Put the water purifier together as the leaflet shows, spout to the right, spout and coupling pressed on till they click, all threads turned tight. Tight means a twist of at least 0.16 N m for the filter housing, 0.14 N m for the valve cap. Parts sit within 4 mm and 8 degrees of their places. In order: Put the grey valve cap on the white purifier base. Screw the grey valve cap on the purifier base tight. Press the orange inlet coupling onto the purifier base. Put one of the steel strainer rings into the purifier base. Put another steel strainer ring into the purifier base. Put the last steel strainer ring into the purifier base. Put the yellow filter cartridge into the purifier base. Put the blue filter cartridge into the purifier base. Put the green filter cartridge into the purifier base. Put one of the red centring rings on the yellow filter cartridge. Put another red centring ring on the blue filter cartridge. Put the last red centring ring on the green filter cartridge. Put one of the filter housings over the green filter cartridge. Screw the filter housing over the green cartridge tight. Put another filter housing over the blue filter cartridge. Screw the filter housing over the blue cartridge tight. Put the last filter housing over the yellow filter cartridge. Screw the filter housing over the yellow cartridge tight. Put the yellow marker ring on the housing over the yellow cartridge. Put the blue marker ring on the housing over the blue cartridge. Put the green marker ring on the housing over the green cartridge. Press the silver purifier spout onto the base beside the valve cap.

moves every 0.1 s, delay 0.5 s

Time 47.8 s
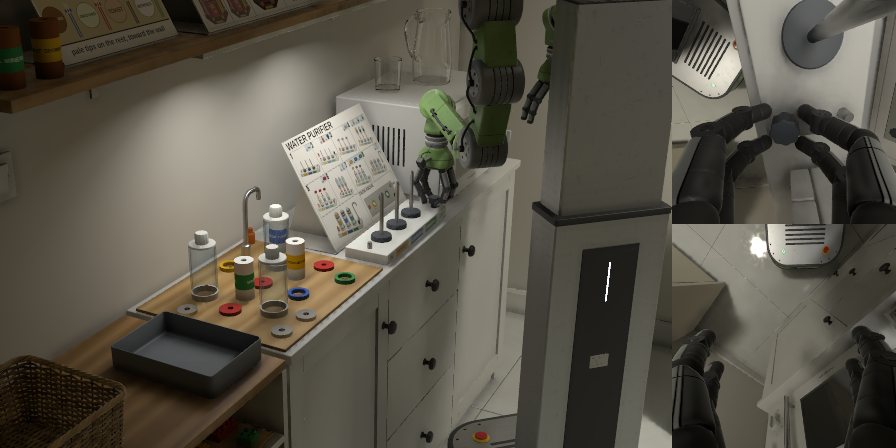C522 R645674855500600500404500472126t518426647i518574647m482574647r482426647e680639793 L567727838500600500409500542024t519520647i518480647m482480647r482520647e586668763

L501499500500449500500
L501499499500449500500
L500499499500448500500
L500500499500448500500
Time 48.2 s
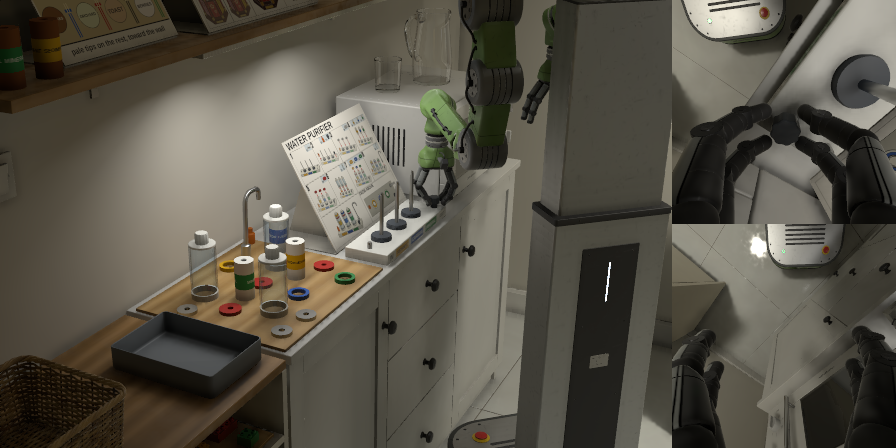C522 R645674855500600500404500472126t518426647i518574647m482574647r482426647e680639793 L567727838500600500410500457024t519520647i518480647m482480647r482520647e586668763

L500500499500448500500
L500499499501448500500
L500499499501448500500
L500499499500450500500t500497500i500503500m500503500r500497500
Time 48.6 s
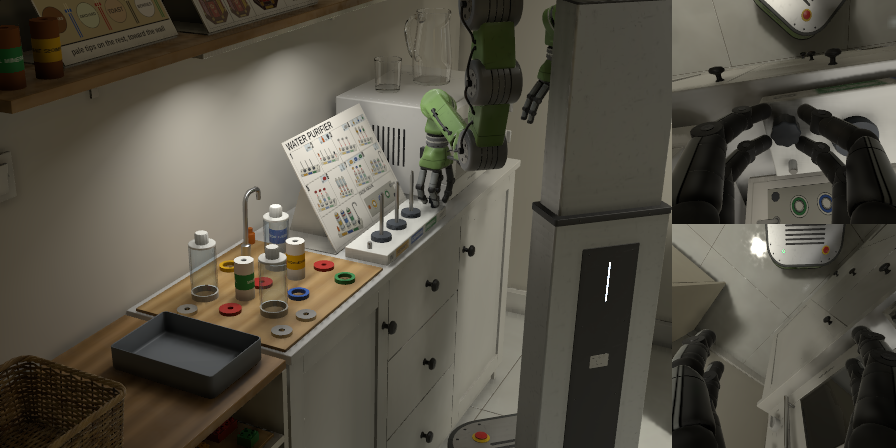C522 R645674855500600500404500472126t518426647i518574647m482574647r482426647e680639793 L567727838500600500456500410024t519520647i518480647m482480647r482520647e586669764

L501500499500459500500t500495500i500505500m500505500r500495500
L501499499501469500500t500495500i500505500m500505500
L500499499501483500500t500495500i500505500m500505500r500495500
L500500499500494500500t500495500i500505500m500505500r500495500
